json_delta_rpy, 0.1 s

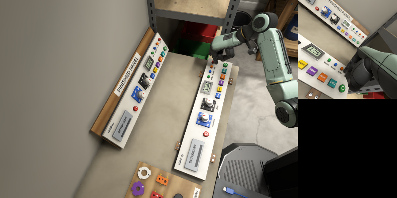R 311 -474 919, 0 0 -100, 93 -36 0, 0, tips 27 53 97, 23 58 149, 8 52 90, -14 49 80. Camera 562 160 1646, 10 -51 -85, -99 -2 -10

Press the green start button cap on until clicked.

{"arm": {"position": {"x": -16.4, "y": -1.0, "z": -1.5}}}
